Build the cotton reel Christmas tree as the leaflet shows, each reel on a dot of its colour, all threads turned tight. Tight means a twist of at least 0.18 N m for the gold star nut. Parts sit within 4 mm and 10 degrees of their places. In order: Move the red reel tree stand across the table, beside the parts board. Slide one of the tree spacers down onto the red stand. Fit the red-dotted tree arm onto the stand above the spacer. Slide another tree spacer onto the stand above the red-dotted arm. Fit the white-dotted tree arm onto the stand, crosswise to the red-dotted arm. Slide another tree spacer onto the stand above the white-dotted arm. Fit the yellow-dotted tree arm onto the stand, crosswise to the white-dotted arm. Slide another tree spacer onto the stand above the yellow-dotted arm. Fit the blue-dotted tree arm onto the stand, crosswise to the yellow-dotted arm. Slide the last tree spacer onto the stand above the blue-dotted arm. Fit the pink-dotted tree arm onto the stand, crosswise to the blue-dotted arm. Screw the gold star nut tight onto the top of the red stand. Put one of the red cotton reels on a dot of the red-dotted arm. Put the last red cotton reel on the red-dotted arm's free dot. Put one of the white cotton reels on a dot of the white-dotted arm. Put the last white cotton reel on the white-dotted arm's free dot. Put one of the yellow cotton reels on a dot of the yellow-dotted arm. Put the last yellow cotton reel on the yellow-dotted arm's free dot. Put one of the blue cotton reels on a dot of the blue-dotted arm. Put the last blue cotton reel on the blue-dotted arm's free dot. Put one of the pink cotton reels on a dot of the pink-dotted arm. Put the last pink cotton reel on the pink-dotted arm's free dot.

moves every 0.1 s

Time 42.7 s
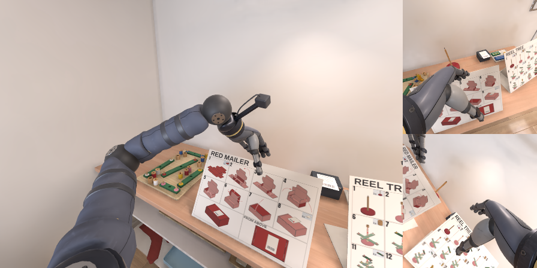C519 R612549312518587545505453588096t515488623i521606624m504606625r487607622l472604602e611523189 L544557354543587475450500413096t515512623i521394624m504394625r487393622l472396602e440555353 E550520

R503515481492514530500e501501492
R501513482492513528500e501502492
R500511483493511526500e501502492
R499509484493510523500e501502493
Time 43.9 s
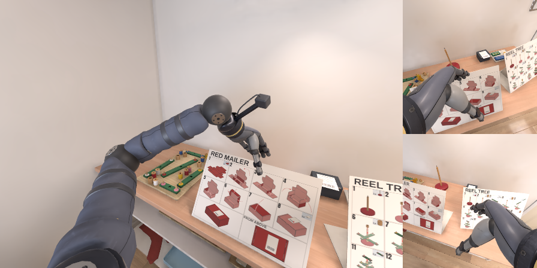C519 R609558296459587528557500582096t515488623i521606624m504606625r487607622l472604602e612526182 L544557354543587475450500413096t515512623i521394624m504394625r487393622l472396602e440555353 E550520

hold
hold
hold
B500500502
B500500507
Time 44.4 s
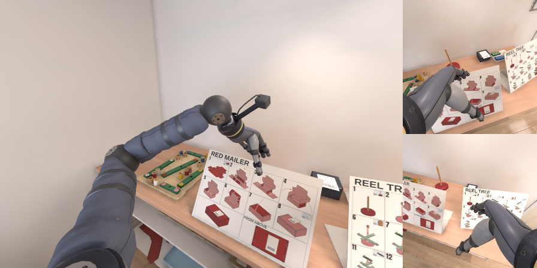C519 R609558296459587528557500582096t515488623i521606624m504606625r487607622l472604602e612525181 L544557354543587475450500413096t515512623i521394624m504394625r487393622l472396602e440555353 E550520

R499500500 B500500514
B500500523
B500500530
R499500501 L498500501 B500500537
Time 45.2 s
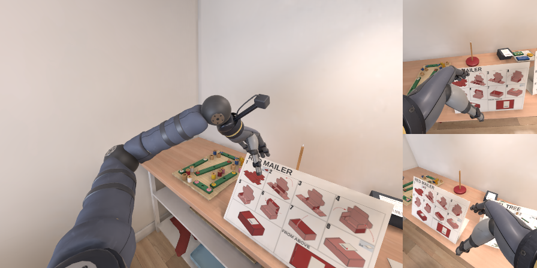C519 R608558296459587528557500582096t515488623i521606624m504606625r487607622l472604602e612525182 L543557354543587475450500413096t515512623i521394624m504394625r487393622l472396602e439555353 E550520

L499500500 B500500565
R499500501 B500500570
B500500574
B500500577
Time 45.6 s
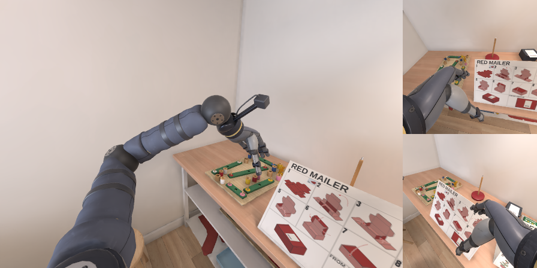C519 R608559296459587528557500582096t515488623i521606624m504606625r487607622l472604602e612525182 L543557354543587475450500413096t515512623i521394624m504394625r487393622l472396602e439555353 E550520

L499500500500499500500 B500500579
B500500580
B500500581
B500500582
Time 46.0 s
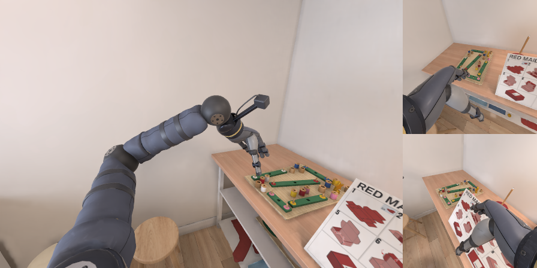C519 R608559296459587528557500582096t515488623i521606624m504606625r487607622l472604602e612525182 L543557354543587476451500413096t515512623i521394624m504394625r487393622l472396602e439555353 E550520

B500500582
B500500581
B500500579
B500500576
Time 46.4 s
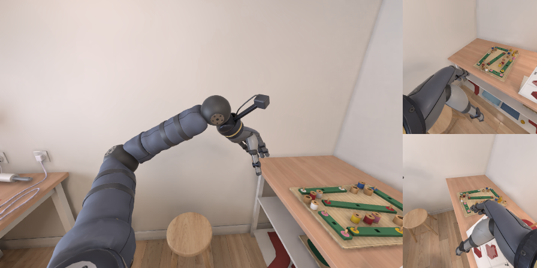C519 R608559296459587528557500582096t515488623i521606624m504606625r487607622l472604602e612525182 L543557354543587475451500413096t515512623i521394624m504394625r487393622l472396602e439555352 E550520

B500500573
B500500569
B500500565
R500499499 B500500560
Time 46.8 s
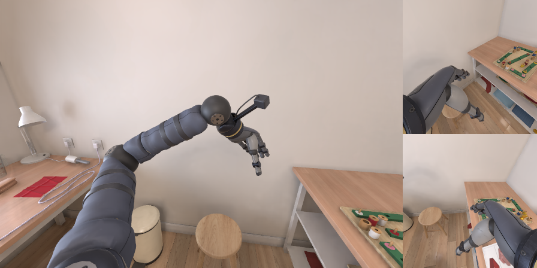C519 R608559296459587528557500582096t515488623i521606624m504606625r487607622l472604602e611525179 L543557354543587475451500413096t515512623i521394624m504394625r487393622l472396602e442555354 E550520

L501499499 B500500554
B500500548
R501500499 B500500542
B500500535
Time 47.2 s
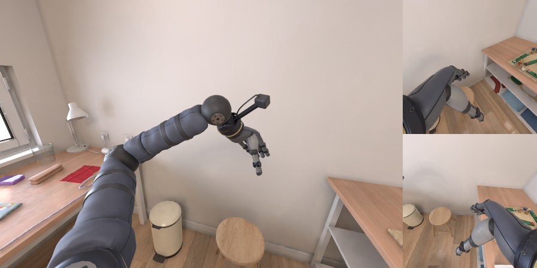C519 R608558296459587528557500582096t515488623i521606624m504606625r487607622l472604602e612525182 L543557354543587476451500413096t515512623i521394624m504394625r487393622l472396602e440555353 E550520

B500500528
R500500499 L501500499 B500500521
L501500499500501500500 B500500513
R501500498 L502500499 B500500506
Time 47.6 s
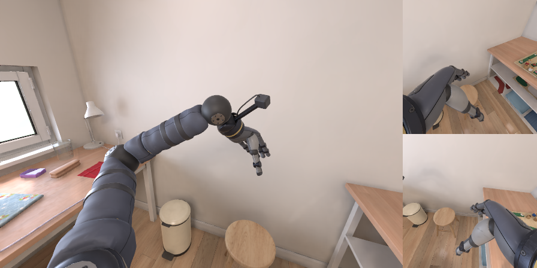C519 R608558296459587528557500582096t515488623i521606624m504606625r487607622l472604602e612525181 L543557354543587475450500413096t515512623i521394624m504394625r487393622l472396602e440555353 E550520

B504500501
B511500500
B520500499
B529500499
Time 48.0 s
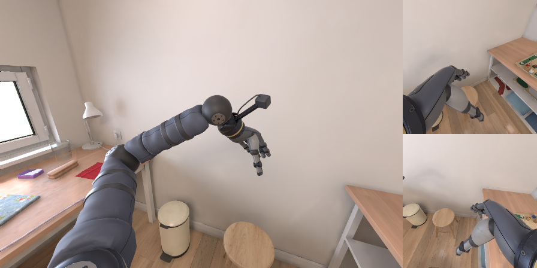C519 R609558296459587529557500582096t515488623i521606624m504606625r487607622l472604602e612525182 L544557354543587475450500413096t515512623i521394624m504394625r487393622l472396602e441555354 E550520

B538500499
B546500500
B552500500
B557500500
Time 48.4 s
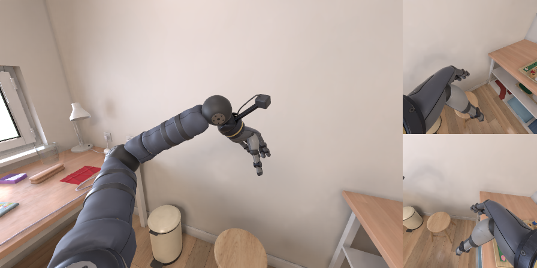C519 R609558296459587528557500582096t515488623i521606624m504606625r487607622l472604602e610525180 L544557354543587475450500413096t515512623i521394624m504394625r487393622l472396602e438555351 E550520

B562500500
B565500500
B567500500
L500500500 B568500500
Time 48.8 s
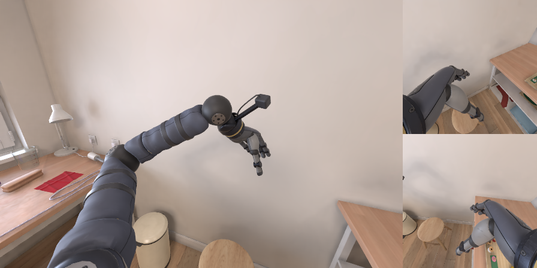C519 R609558296459587528557500582096t515488623i521606624m504606625r487607622l472604602e609525179 L544557354543587475450500413096t515512623i521394624m504394625r487393622l472396602e437555350 E550520

B567500499
B565500499
B562500500
B558500500
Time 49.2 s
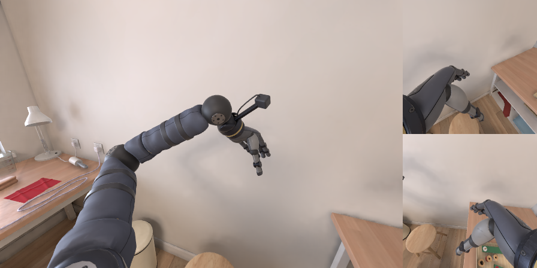C519 R608559296459587528557500582096t515488623i521606624m504606625r487607622l472604602e612525181 L543557354543587475450500413096t515512623i521394624m504394625r487393622l472396602e440555353 E550520

B553500500
B546500500
B538500500
B530500500
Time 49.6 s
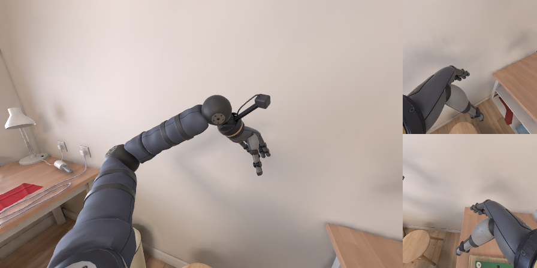C519 R608559296459587528557500582096t515488623i521606624m504606625r487607622l472604602e610525180 L543557354543587475450500413096t515512623i521394624m504394625r487393622l472396602e438555351 E550520

B522500500
B513500500
B505500499
B500500495
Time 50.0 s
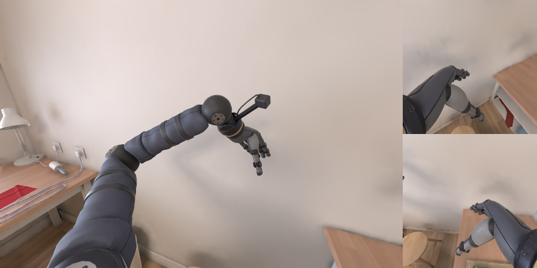C519 R608559296459587528557500582096t515488623i521606624m504606625r487607622l472604602e612525181 L543557354543587475450500413096t515512623i521394624m504394625r487393622l472396602e439555352 E550520

B499500488
B500500480
L502501500 B500500473
L503501500 B500500466
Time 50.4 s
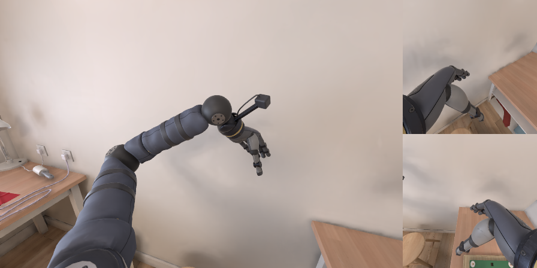C519 R609558296459587528557500582096t515488623i521606624m504606625r487607622l472604602e612525181 L544557354543587475450500413096t515512623i521394624m504394625r487393622l472396602e440555353 E550520

R501500499 B500500459
R500499498 B500500453
B500500447
B500500441
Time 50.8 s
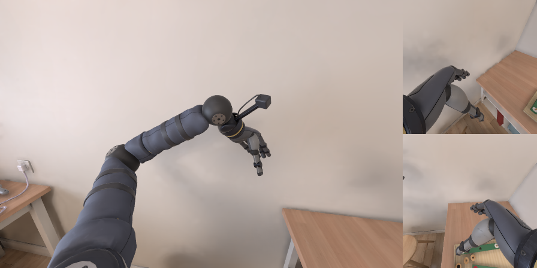C519 R609558296459587528557500582096t515488623i521606624m504606625r487607622l472604602e613525184 L544557354543587475450500413096t515512623i521394624m504394625r487393622l472396602e437555352 E550520

R501500499 L501500499 B500500436
B500500433
B500500429
B500500425
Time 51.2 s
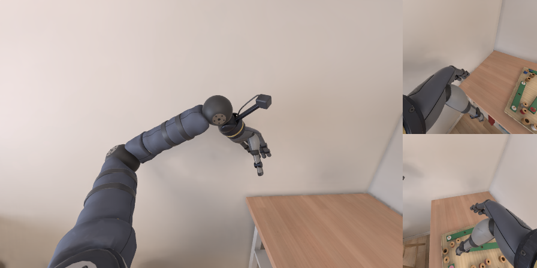C519 R609558295459587528557500582096t515488623i521606624m504606625r487607622l472604602e613526185 L544557354543587475450500413096t515512623i521394624m504394625r487393622l472396602e436555351 E550520

B500500422
B500500420
R500500499500501500500 B500500419
B500500418
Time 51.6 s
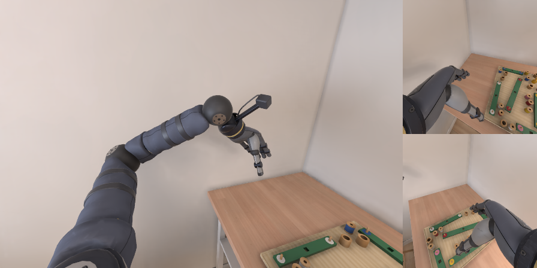C519 R609559295459587528558500582096t515488623i521606624m504606625r487607622l472604602e613525185 L544557354543587475450500413096t515512623i521394624m504394625r487393622l472396602e436555351 E550520

B500500418
B500500419
B500500420
B500500422
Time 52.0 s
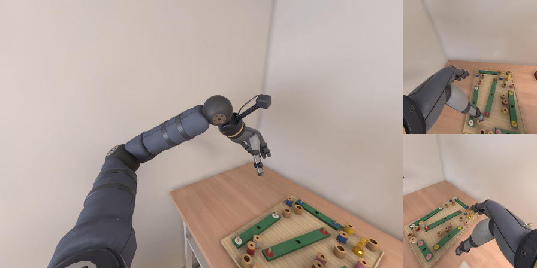C519 R609558295459587529558500582096t515488623i521606624m504606625r487607622l472604602e613525185 L544557354543587475450500413096t515512623i521394624m504394625r487393622l472396602e436555351 E550520

B500500425
B500500429
B500500432
B500500437
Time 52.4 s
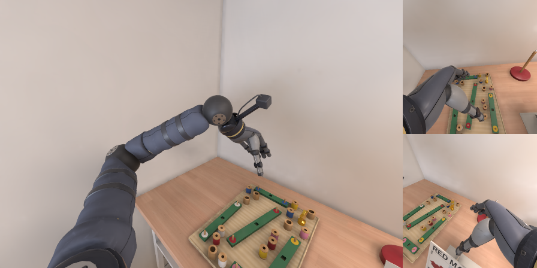C519 R609558295459587529558500582096t515488623i521606624m504606625r487607622l472604602e613525184 L544557354543587475450500413096t515512623i521394624m504394625r487393622l472396602e437555352 E550520

B500500442
R499500501 B500500448
B500500454
L499500501 B500500460
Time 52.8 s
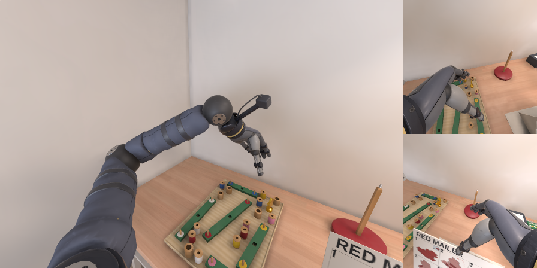C519 R609559296459587529558500582096t515488623i521606624m504606625r487607622l472604602e612525181 L544557354543587475450500413096t515512623i521394624m504394625r487393622l472396602e440555353 E550520

B500500466
B500500474
R499499501500499500500 L499500500 B500500481
B500500488
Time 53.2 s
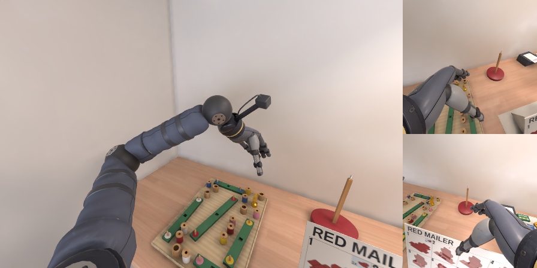C519 R609558296459587528557500582096t515488623i521606624m504606625r487607622l472604602e612525182 L544557354543587475450500413096t515512623i521394624m504394625r487393622l472396602e439555353 E550520

R499500501 L498500501
hold
hold
hold
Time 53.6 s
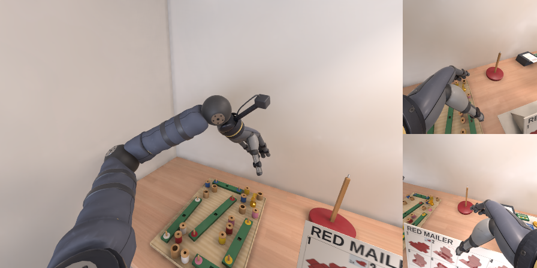C519 R609558296459587528557500582096t515488623i521606624m504606625r487607622l472604602e612525181 L543557354543587475450500413096t515512623i521394624m504394625r487393622l472396602e440555353 E550520

hold
E498501
E481512
E451530
E419550
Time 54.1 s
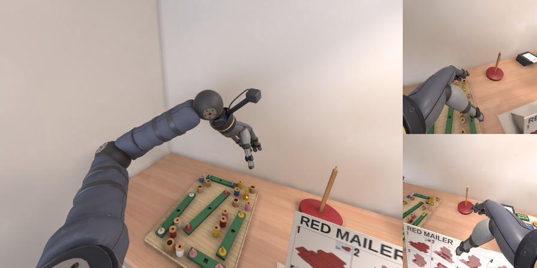C522 R603557304457587525550500586096t515488623i521606624m504606625r487607622l472604602e615524191 L534556357545587478457500410096t515512623i521394624m504394625r487393622l472396602e430554348 E545523

E396564
E392567
E408557
E441537
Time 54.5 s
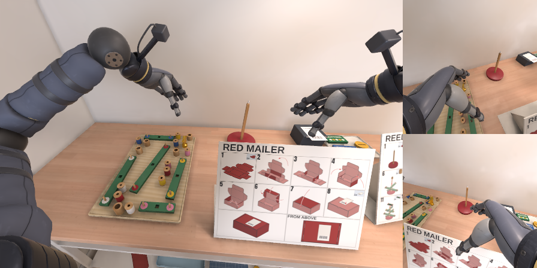C538 R560552345450587504508500600096t515488623i521606624m504606625r487607622l472604602e620519248 L474551362550587500501500400096t515512623i521394624m504394625r487393622l472396602e385549309 E520538

hold
hold
hold
hold
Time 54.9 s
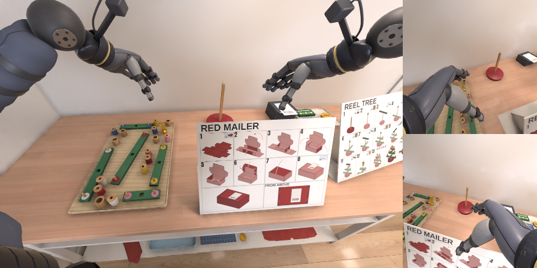C541 R548550351450587499498500600096t515488623i521606624m504606625r487607622l472604602e617518261 L461549360550587505511500401096t515512623i521394624m504394625r487393622l472396602e378547298 E514542

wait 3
Ri499500500m500495500r500499500
Ri497500500m500471496r500482501l500495503
Ri495500500m501446477r501452490l503467506
Ri495500500m502447460r502437461l507440489
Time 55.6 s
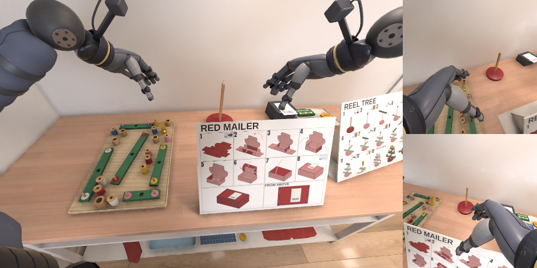C541 R547550351450587499497500600081t515488623i517605624m505564613r488572618l474584609e617518261 L461549360550587505511500401096t515512623i521394624m504394625r487393622l472396602e378547298 E514542

Rm502468455r502455449l507442460
Rr501481459l502469454
Rm500499489l501494469
Rm500499496r501500496l501501491
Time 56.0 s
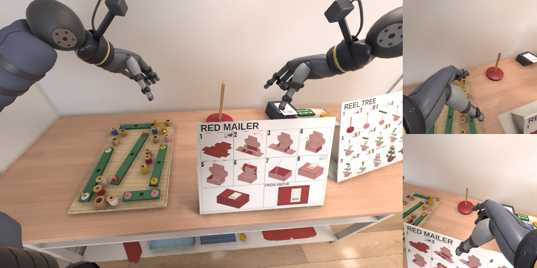C541 R547550351450587499497500600072t515488623i515605624m506544576r489539570l478539563e617518261 L461549360550587505511500401096t515512623i521394624m504394625r487393622l472396602e378547298 E514542

Rr501500498l501500498
Rr501500498l501500498
Rr500500498
Rr500500498
Rl500500499
Li499500500m500508500r500502501
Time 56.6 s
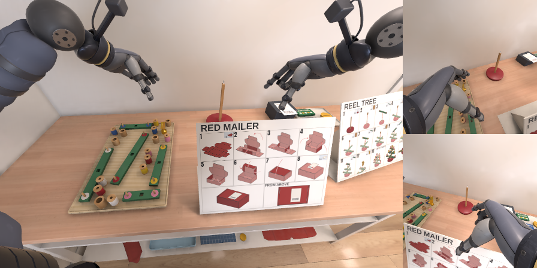C541 R547550351450587499497500600072t515488623i515605624m506543574r490540567l479539560e617518261 L461549360550587505511500401096t515512623i521394624m504394625r487393622l472396602e378547298 E514542

Rr500501499 Li497500500m500530494r500525500l501510505
Li495500500m501553474r501555484l504540505
Li495500500m502552453r502560458l507562484
Lm502531457r502539446l506553457
